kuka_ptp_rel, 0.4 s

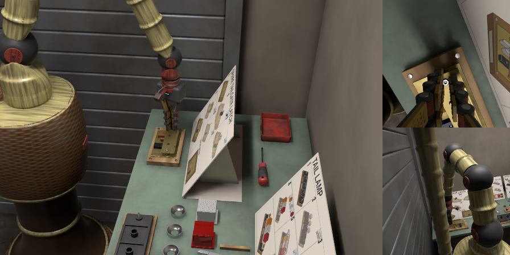R joints -10 18 40 99 0 22 -55, 511 85 63, 1 0 -100, 91 -42 1, 7. Torso joints 260. Base. Camera 646 -1299 1078, -4 80 -59, 100 5 0

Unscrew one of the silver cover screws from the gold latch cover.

PTP_REL {A1 -0.20, A2 -0.03, A3 0.04, A4 -0.04, A5 -0.49, A6 0.05, A7 -47.42}
GRIP(7.0)
